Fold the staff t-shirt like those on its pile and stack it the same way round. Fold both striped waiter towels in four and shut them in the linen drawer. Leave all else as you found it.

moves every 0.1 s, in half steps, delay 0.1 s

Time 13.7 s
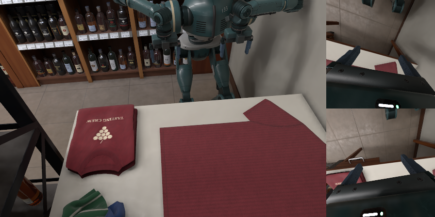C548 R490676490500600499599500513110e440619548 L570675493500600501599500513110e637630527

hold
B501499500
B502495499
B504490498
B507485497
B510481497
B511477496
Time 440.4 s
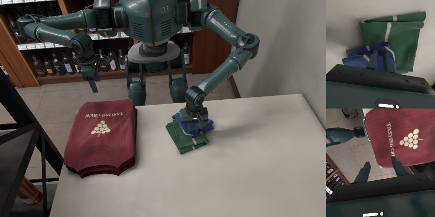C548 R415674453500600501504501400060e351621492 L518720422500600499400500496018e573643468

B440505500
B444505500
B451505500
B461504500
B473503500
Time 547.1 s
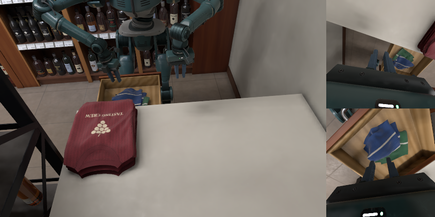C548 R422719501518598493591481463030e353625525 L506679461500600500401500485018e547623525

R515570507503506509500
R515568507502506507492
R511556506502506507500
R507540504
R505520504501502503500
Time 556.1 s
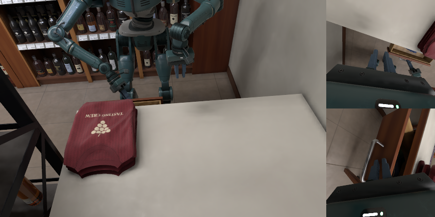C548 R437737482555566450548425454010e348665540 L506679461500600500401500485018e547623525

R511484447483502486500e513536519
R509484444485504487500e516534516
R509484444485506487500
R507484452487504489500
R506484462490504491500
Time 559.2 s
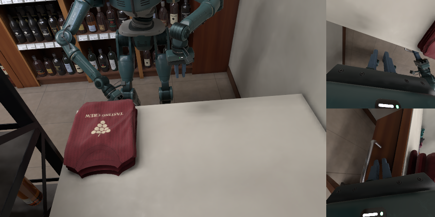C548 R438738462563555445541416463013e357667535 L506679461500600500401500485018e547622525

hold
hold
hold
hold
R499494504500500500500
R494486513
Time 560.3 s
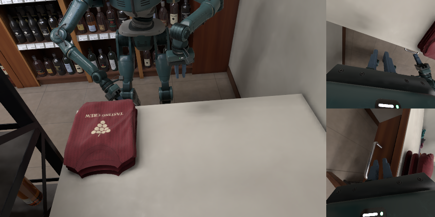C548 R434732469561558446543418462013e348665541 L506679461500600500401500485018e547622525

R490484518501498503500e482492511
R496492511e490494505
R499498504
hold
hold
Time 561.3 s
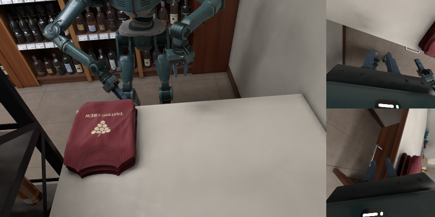C548 R432722476559564451549423459036e342657541 L506678465500600500401500485042e550622527

R499446537512496514540 L505498529500500500540
R499446537512496514540 L504498528500500500540
R499444535512496514540 L504496528500500500540
R500444534512496514540e496452486 L505496529500500500537
R499442531512498516534e502448482 L507496532
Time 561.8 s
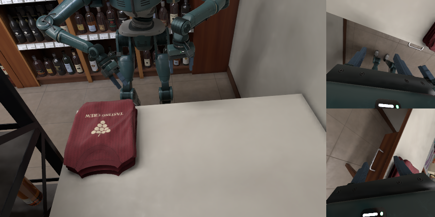C548 R432707486551576460560435453081e339645539 L507678472500600499401500485087e556622531

R498440525512500516500e506452481 L506498535
R500438519514500517500 L506496540
R499436516514498517500 L506496540
R499440516512498516500 L507496538
R500450513510500514500 L505498531
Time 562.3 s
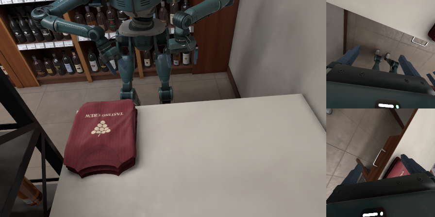C548 R432690492539587470569451447110e341633534 L509677482500600499401500485110e562622537

R499464508508500509500 L503498522
R499482504 L500500513
R500494500501500503500 L499500504
hold
hold
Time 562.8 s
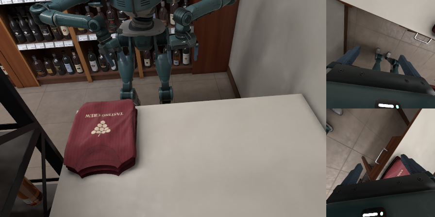C548 R432684493533591474572458445110e343629532 L509676487500600499401500485110e564622539

R500502500 L500500500
hold
hold
hold
hold
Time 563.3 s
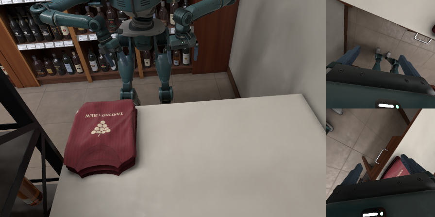C548 R432684493533591474572458445110e343629532 L510676487500600500401500485110e564622539

hold
hold
hold
hold
hold
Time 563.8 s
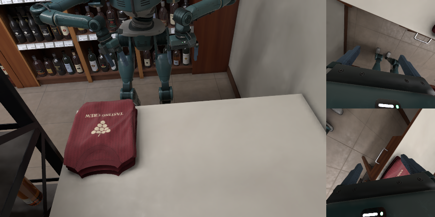C548 R432684493533591474572458445110e343629532 L510676487500600500401500485110e564622539

hold
hold
hold
hold
hold
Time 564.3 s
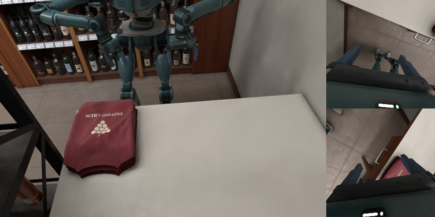C548 R432684493533591474572458445110e343629532 L510676487500600500401500485110e564622539

hold
hold
hold
hold
hold
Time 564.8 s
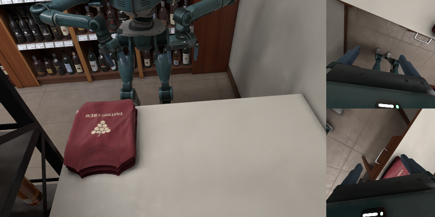C548 R432684493533591474572458445110e343629532 L510676487500600500401500485110e564622539

done
